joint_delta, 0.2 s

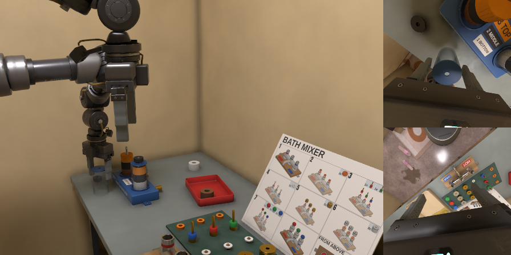R joints 144 -4 -139 90 -36 54 -173, 525 -49 427, 0 0 -100, 0 100 0, 110. L joints 95 20 122 106 57 -4 23, 323 583 73, 0 0 -100, 83 -55 0, 72. Torso joints 840. Base. Camera 630 -770 623, 2 96 -27, 100 -3 -2

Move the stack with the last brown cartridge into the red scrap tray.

R500501500501500499500500 L534492469524513524484500 B500500500
